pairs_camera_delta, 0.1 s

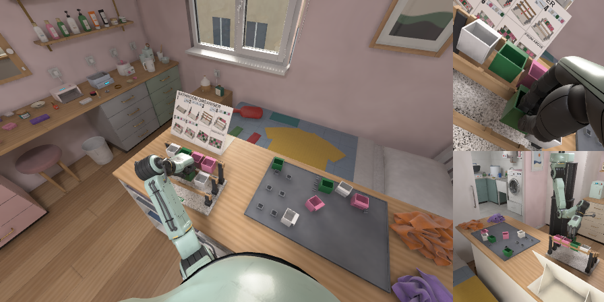R -194 105 825, 4 63 78, 48 -70 54, 0, tips 19 47 149, 30 64 150, 8 66 149, -13 52 67. Base. Camera 844, 0 -68 -73

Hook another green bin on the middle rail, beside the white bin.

position x=+0 y=+1 z=+1 rotation rx=+0.5 ry=+0.0 rz=+0.0 thumb thumb_x=+1 thumb_y=+13 thumb_z=-4 index index_x=-1 index_y=-6 index_z=-2 middle middle_x=-1 middle_y=-5 middle_z=-2 ring ring_x=+0 ring_y=+0 ring_z=+0
